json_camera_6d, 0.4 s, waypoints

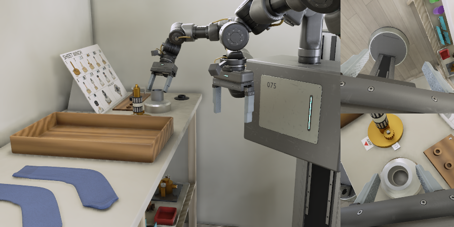R -56 -110 1747, -31 91 -27, -84 -13 52, 74. L 170 -1 1086, 2 96 27, -57 -21 79, 110. Base. Camera 468, -2 -96 -27
{"right": {"position": [-0.056, -0.110, 1.747], "rotation": [-0.443, -0.386, -0.809, -0.843, -0.129, 0.523], "gripper": 0.074}, "left": {"position": [0.170, -0.001, 1.086], "rotation": [-0.820, 0.174, -0.546, -0.572, -0.212, 0.792], "gripper": 0.110}, "base": [0.000, 0.000, 0.000]}

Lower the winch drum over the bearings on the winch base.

{"right": {"position": [-0.057, -0.094, 1.752], "rotation": [-0.443, -0.386, -0.809, -0.843, -0.130, 0.523], "gripper": 0.074}, "left": {"position": [0.170, -0.001, 1.086], "rotation": [-0.820, 0.174, -0.546, -0.572, -0.212, 0.792], "gripper": 0.110}, "base": [0.000, 0.000, 0.000]}
